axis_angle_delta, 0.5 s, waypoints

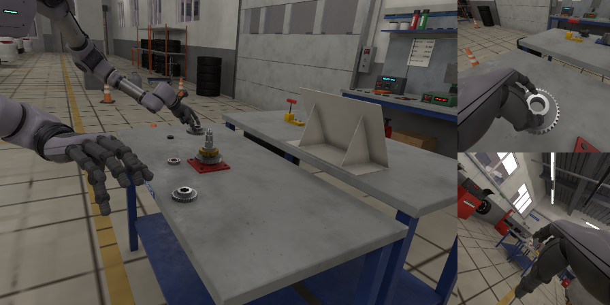R 536 -240 259, 66 -27 -70, 68 -19 71, 96, tips 15 -12 123, 26 105 124, 5 106 125, -16 106 122, -40 102 103. L 369 672 120, 57 -1 -82, 9 -99 7, 25, tips 13 -19 124, 23 -75 125, 5 -44 63, -12 -42 56, -27 -39 52. Base. Camera 767 -606 484, -17 92 -34, 98 20 7

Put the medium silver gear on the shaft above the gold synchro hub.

right position: 0.0 0.1 0.0
left position: 4.9 -7.3 8.1; rotation: 0.01 -0.02 -1.00 8.6; gripper: 1.0; thumb: 0.8 -3.4 -1.0; index: -0.3 3.4 -1.2; middle: 0.0 -0.1 -0.1; ring: 0.0 0.0 0.0; little: 0.0 -0.1 -0.1
base: 0.0 0.0 0.0
